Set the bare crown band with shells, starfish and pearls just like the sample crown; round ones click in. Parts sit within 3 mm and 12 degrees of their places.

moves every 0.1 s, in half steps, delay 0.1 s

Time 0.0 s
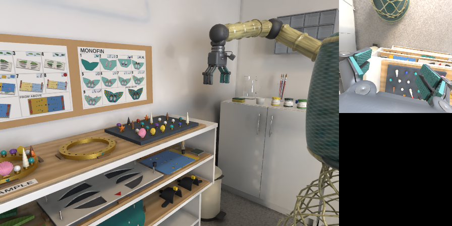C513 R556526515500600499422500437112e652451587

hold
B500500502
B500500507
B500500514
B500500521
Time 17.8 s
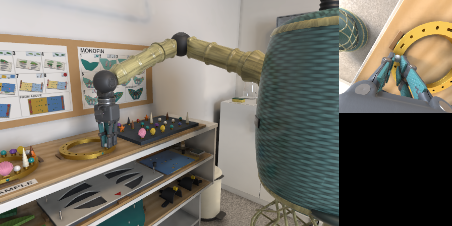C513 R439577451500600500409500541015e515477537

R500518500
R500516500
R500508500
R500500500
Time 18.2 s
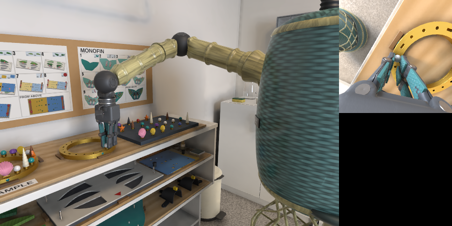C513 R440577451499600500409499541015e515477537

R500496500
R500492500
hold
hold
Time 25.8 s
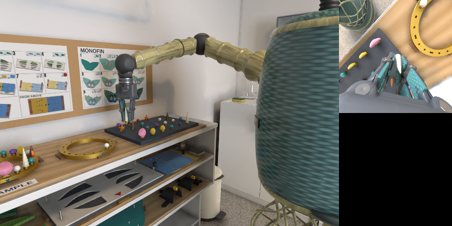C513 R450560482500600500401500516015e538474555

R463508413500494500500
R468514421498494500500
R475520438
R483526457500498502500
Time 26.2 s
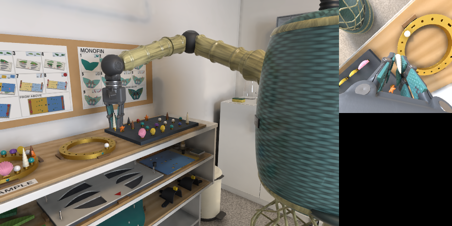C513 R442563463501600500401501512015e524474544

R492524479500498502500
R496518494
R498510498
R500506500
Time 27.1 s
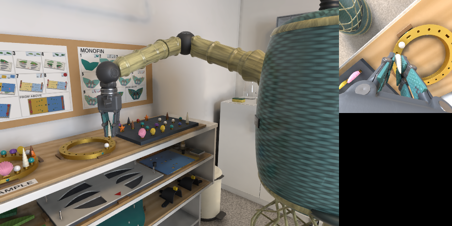C513 R440568459500600500401500511015e521475542

R500528502
R500532502
R500526500
R500516498
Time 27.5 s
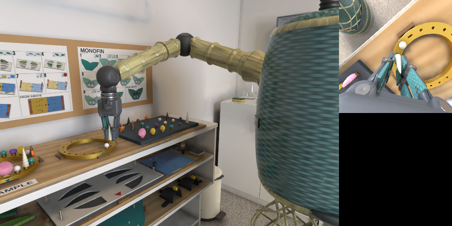C513 R440574459500600500401500511015e520478542

R500510498
hold
hold
hold
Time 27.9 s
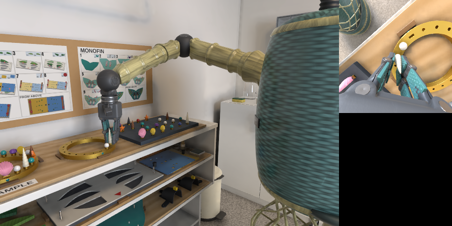C513 R440576459500600500401500511015e519479542

hold
R500508500
R500516500
R500516500
R500514500
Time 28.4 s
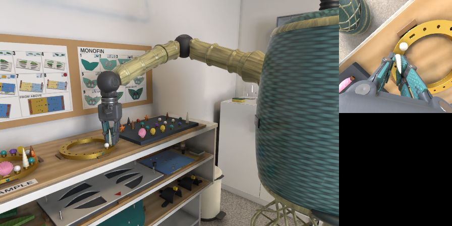C513 R440578459500600500401500511015e519479542

R500514500
R500512500
R500504500
R500496500
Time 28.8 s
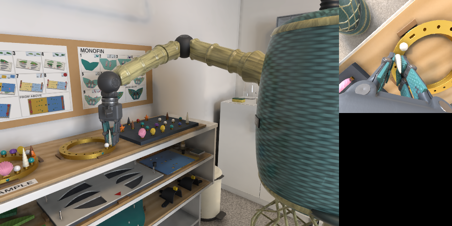C513 R440578459499600500401499511015e519479542

R500492500
R500490498
hold
hold
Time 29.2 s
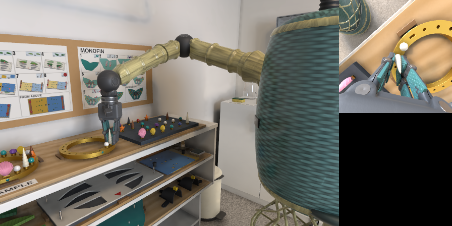C513 R440576459500600500401500511015e519479542

R500498500
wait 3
R500504500
R500510500
hold
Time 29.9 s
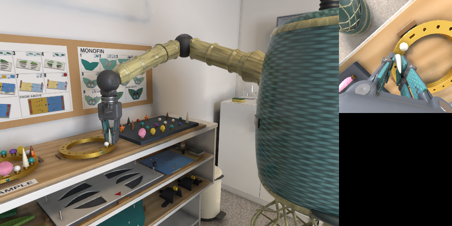C513 R440577459500600500401500511015e519479542

hold
hold
R500500498500500498518
hold
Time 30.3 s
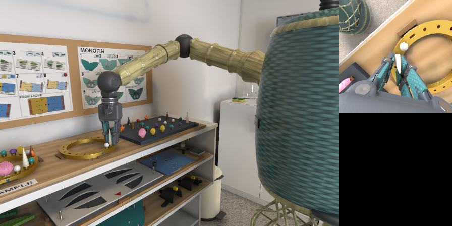C513 R440577459499600500401499511015e519479542

hold
hold
hold
hold
R500476500
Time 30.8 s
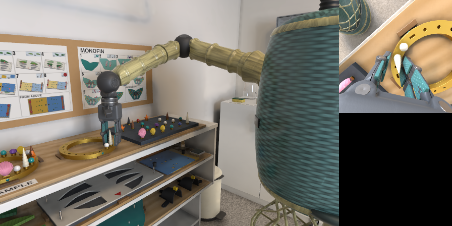C513 R440578459500600500401500511033e519479542

R500450500
R504424502
R509412511
R525432542500496500500e549482536
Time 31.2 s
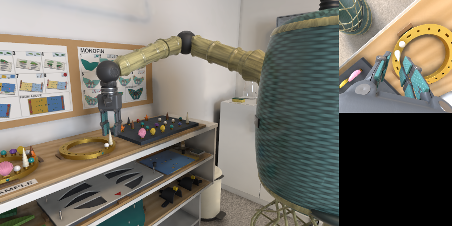C513 R441562460500600500401500511033e523472543

R544460574500492500500
R555482591500492500500
R555492591500490498500
R553500589500490498500
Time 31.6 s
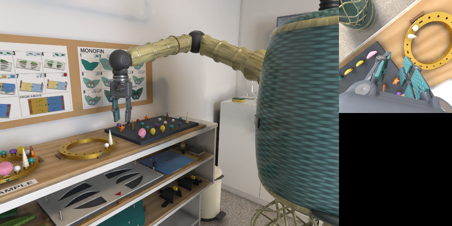C513 R450557476499600500400499506033e536472553

R553504589500492498500
R557510595502492498500
R557512593502490500500e590538553
R553520585500490500500
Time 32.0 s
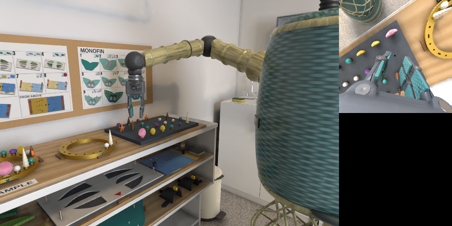C513 R464558499499600500400499497033e560480569

R546530576500492498500
R532538555
R518542532502498498500
R509536513
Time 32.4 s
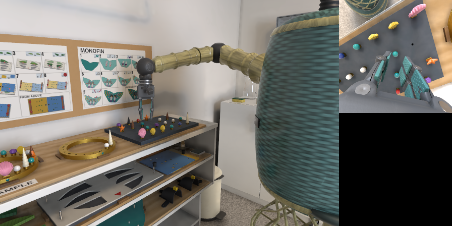C513 R471566512500600500400500493033e572487575

R504524502
R500512498
R500506498
hold
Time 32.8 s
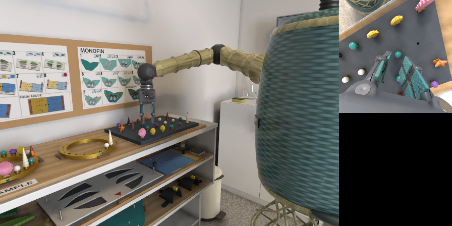C513 R472570512500600500400500493033e572488575

hold
hold
R496514496
R494528496
R496530500
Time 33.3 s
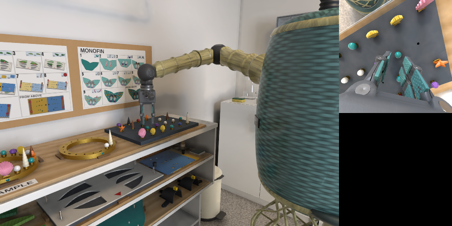C513 R472571512500600500400500493033e571488575

R498524500
R500514498
R500508498
hold
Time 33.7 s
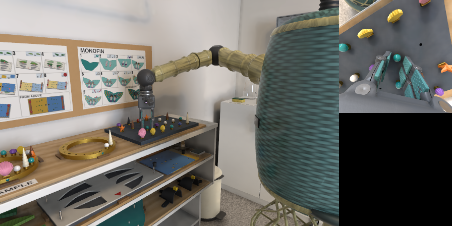C513 R471577512500600500400500493033e569489575

hold
hold
R500500498500500500467
hold
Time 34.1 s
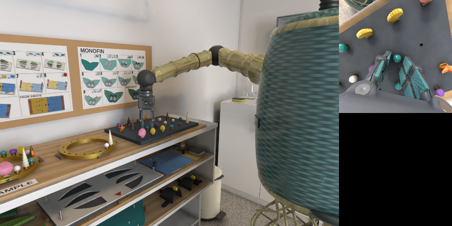C513 R471577512500600500400500493033e569489575

hold
R500498500
hold
hold
R500478498
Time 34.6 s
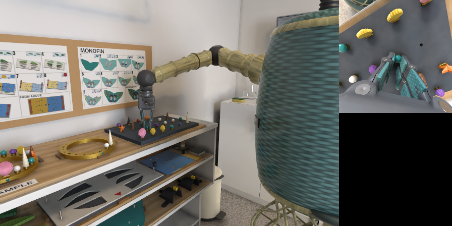C513 R471577512500600500400500493015e569489575

R496458494
R482448472500496500500
R466450449500494500500e454474478
R451462432500494500500
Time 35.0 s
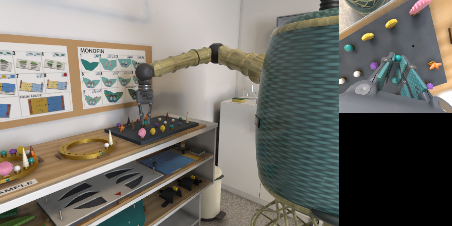C513 R467567506500600500400500491015e565485572

R444476423500494500500
R442486419500494500500
R443490417500494500500
R443494417500492502500
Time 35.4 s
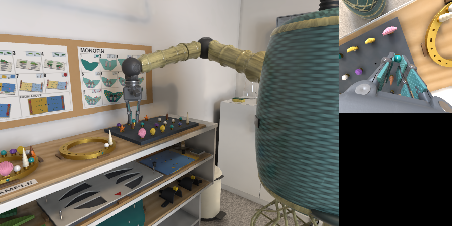C513 R455563489501600500401501487015e546478562

R443498417500492502500
R446502423500494502500e426498448
R450506430500494502500
R460512445498494502500
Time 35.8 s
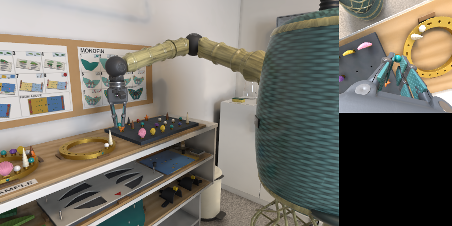C513 R442564472500600501402500481015e529476550

R473516460
R487518481
R496518496
R500512502
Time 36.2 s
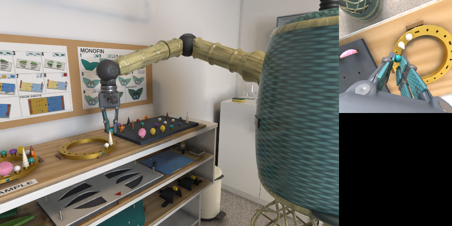C513 R438567466500600500402500480015e524477546

hold
hold
hold
R500516500
R500532502
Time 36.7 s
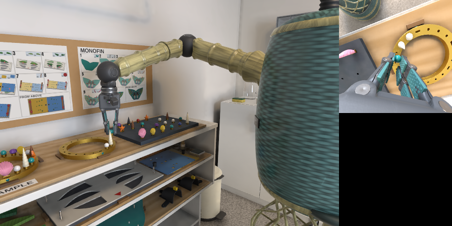C513 R438568466500600500402500480015e524478546

R500534502
R500526500
R500518498
R500510498
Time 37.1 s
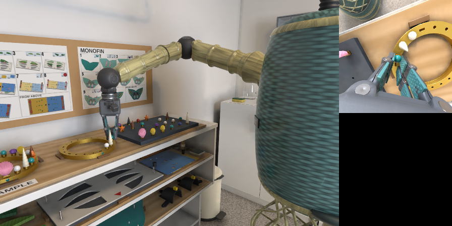C513 R438575467500600500402500480015e523481546

hold
R500502500
hold
hold
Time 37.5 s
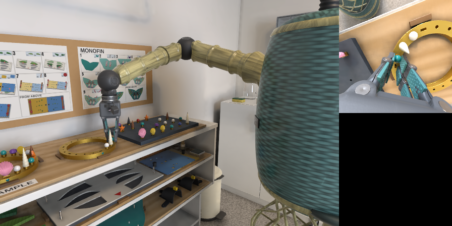C513 R438577467500600500402500480015e522482546

hold
R500506500
R500514500
R500516500
R500518500
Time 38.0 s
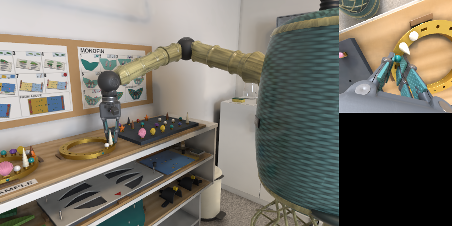C513 R439577467499600499402499480015e522482546

R500518500
hold
R500508500
R500500500
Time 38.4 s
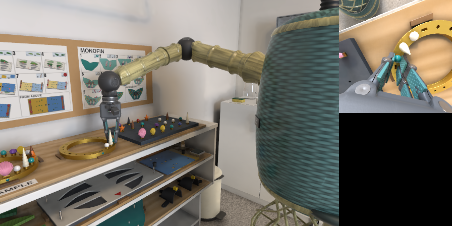C513 R439578467499600499402499480015e522482546

R500496500
R498492500
hold
hold
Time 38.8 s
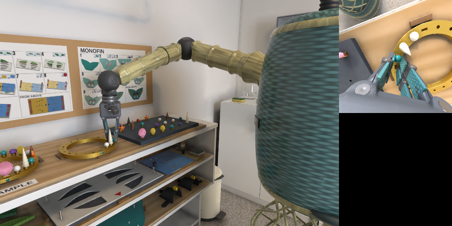C513 R439577467500600499402500480015e522482546

hold
R500504500
R500508500
hold
hold
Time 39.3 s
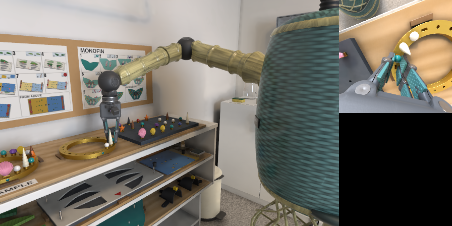C513 R439578467499600500402499480015e522482546

R498502500
hold
hold
R498502500500500498518
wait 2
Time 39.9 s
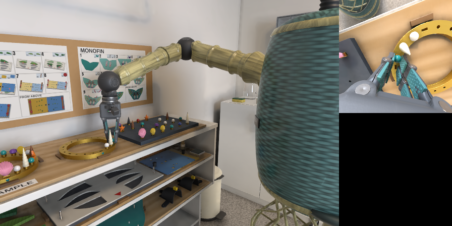C513 R439578467500600499402500479020e522482546

hold
R502500498
hold
hold
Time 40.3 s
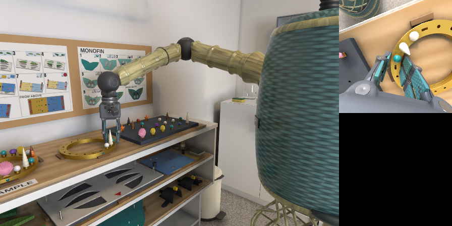C513 R439578467500600500402500480033e522482546

hold
R500480500
R502460504502504500500
R504444524502518500500
R508438547500534500500
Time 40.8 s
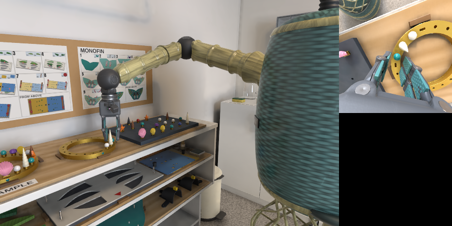C513 R439574467500600500402500481033e523480546

R510450571498548500500
R513468585500558500500
R513482589500564500500e557500541
R513490587500564500500e553506538
